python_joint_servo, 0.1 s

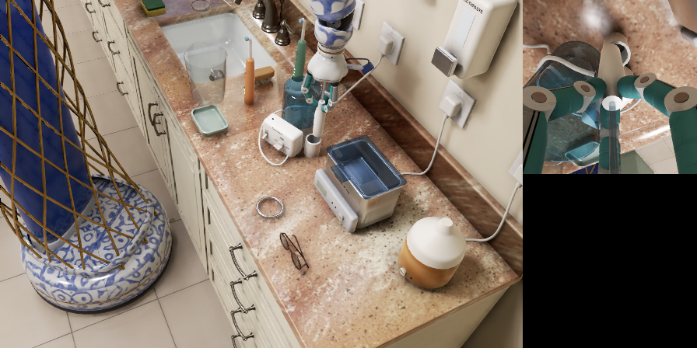R joints -61 29 28 -5 3 -23 112, 806 55 1026, 0 0 -100, -30 -95 0, 12, tips 0 -12 146, 13 8 146, -13 8 146. Torso joints 831. Camera 956 -909 1828, -20 64 -74, 94 33 4
arm.servo_j([-1.057, 0.507, 0.484, -0.090, 0.046, -0.393, 1.951])
arm.gripper.move(0.012)
arm.move_thumb(0.000, -0.012, 0.146)
arm.move_index(0.013, 0.008, 0.146)
arm.move_middle(-0.013, 0.008, 0.146)
torso.move(0.831)

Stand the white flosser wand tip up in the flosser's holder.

arm.servo_j([-1.069, 0.511, 0.496, -0.094, 0.038, -0.390, 1.950])
arm.gripper.move(0.016)
arm.move_thumb(0.000, 0.011, 0.131)
arm.move_index(-0.016, -0.009, 0.123)
arm.move_middle(0.016, -0.009, 0.122)
